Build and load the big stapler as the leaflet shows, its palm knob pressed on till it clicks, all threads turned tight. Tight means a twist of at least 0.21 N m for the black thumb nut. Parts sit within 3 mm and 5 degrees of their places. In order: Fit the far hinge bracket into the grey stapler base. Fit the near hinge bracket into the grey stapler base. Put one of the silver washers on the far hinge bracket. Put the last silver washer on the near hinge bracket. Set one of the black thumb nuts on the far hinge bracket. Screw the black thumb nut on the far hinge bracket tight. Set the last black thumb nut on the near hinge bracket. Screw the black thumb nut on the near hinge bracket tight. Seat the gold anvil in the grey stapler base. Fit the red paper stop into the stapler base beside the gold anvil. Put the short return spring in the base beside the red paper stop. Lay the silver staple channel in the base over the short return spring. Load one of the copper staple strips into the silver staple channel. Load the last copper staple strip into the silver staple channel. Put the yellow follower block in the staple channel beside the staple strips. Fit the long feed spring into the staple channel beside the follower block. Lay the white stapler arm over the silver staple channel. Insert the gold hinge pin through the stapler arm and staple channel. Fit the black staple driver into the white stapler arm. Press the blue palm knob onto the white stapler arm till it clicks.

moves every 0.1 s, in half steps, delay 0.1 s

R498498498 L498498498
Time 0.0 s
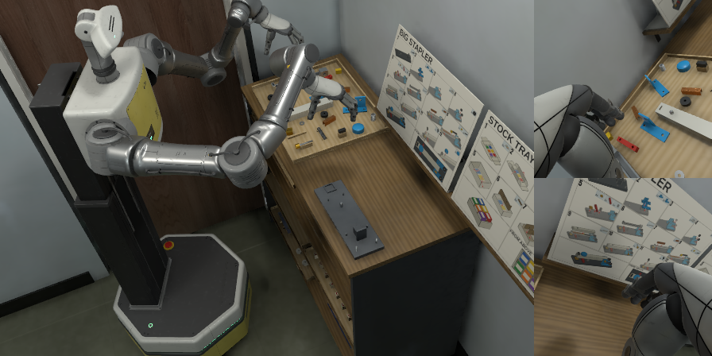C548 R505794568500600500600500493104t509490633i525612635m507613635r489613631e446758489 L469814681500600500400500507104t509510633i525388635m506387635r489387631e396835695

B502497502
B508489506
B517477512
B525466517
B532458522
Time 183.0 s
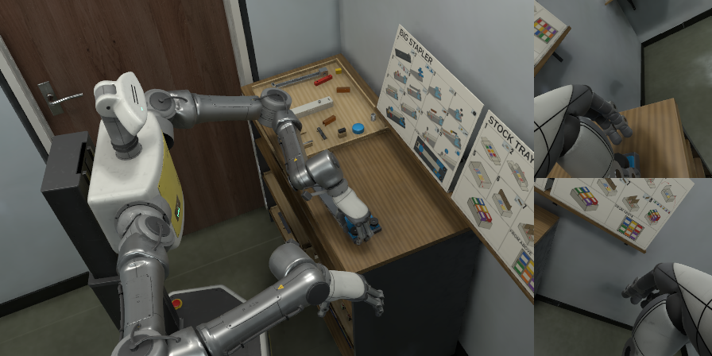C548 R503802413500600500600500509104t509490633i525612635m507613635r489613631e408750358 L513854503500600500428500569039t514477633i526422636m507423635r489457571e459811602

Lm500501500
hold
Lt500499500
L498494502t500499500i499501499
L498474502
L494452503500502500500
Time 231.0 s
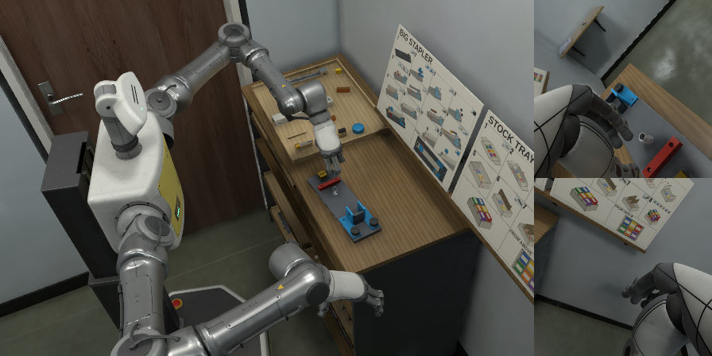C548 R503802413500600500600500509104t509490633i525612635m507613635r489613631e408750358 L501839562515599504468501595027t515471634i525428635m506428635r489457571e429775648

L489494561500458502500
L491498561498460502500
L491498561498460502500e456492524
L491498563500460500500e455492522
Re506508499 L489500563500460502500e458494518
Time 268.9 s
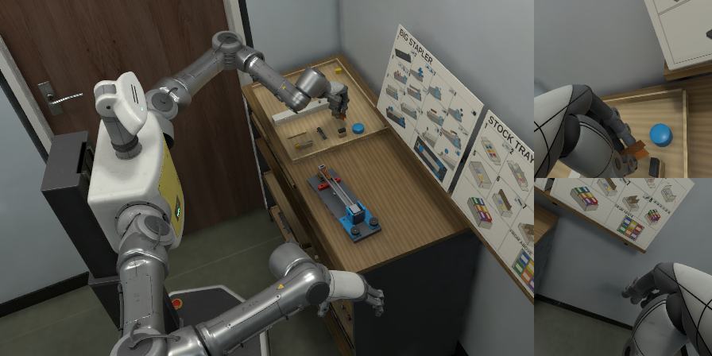C548 R503802413500600500600500509104t509490633i525612635m507613635r489613631e408749358 L512836612503600500440502420009t516462634i525438636m507437635r489454560e426786648

L484498389498524500500t500491497e541518470
L484500389500524500500t500491497e545516468
L484500389500524500500t500491497
L484500389498524500500t500491497
L484498391498524498500t500491497
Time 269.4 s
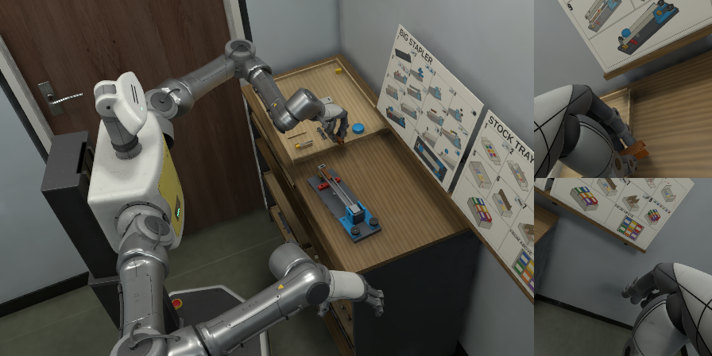C548 R503802413500600500600500509104t509490633i525612635m507613635r489613631e408749358 L508837583503600500424502435009t516462634i525438636m507437635r489454560e438791639

L484498391498524498500t500491497
L483502391498524500500t500491497e551516446
L485506393498524500500t500491497e551514442
L486510401498522498500t500491497e543518446
L488520431500514498500t500491498
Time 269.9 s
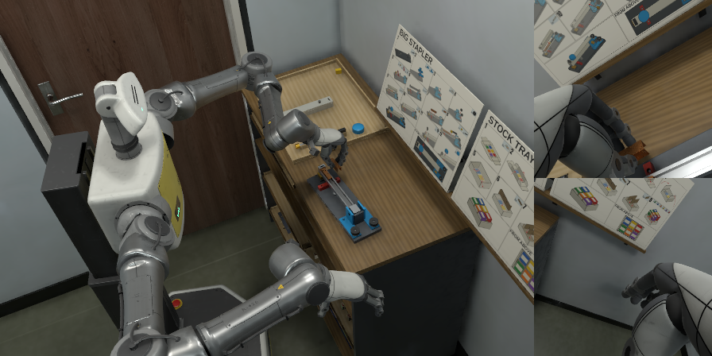C548 R503802413500600500600500509104t509490633i525612635m507613635r489613631e408749358 L505837555504600498412503453009t516462633i525438636m507437635r489454560e450796626

L492530465500506500500t500491498
L494532491t500491497
L498526500t500490497i499505498
Lt500491497
Lt500491497
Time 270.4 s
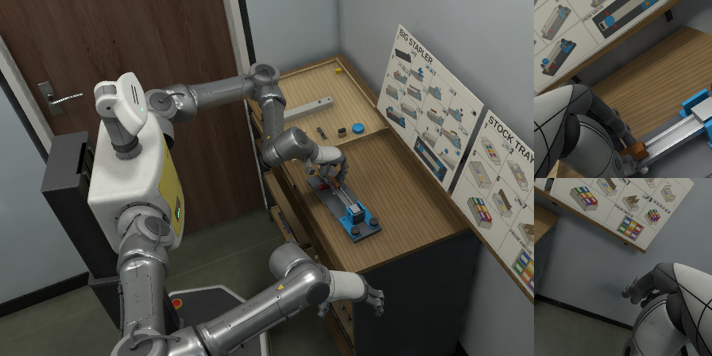C548 R503802413500600500600500509104t509490633i525612635m507613635r489613631e408749358 L504844547504600498410503456009t516462634i525438635m507437635r489454560e451801622

L496498501t500491497m499504498
Lt500491497
Lt500491497
Lt500491497
L499500504t500491497
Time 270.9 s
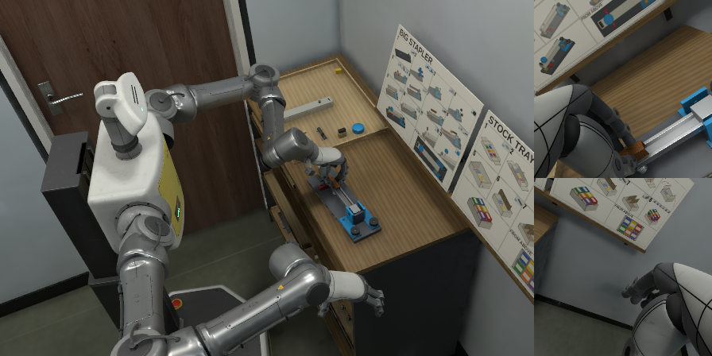C548 R503802413500600500600500509104t509490633i525612635m507613635r489613631e408749358 L504844547504600498410503456009t516463634i525438635m506437635r489454560e451801622

Lt500491497
Lt500491497
Lt500491498
Lt500491498
Lt500491497
L496498503t500490497m500503499
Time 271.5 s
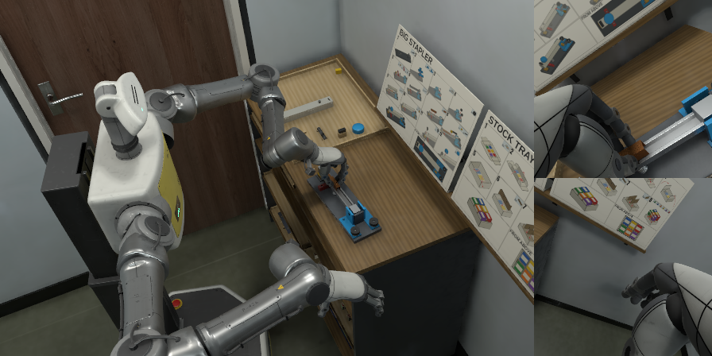C548 R503802413500600500600500509104t509490633i525612635m507613635r489613631e408749358 L504845548504600498410503456009t516463634i525438635m506437635r489454560e451801622

L497498505500498498500t500490497
Lt500491497
L494500503500498498500t500491497
Lt500491497
L496498503502500498500t499491497
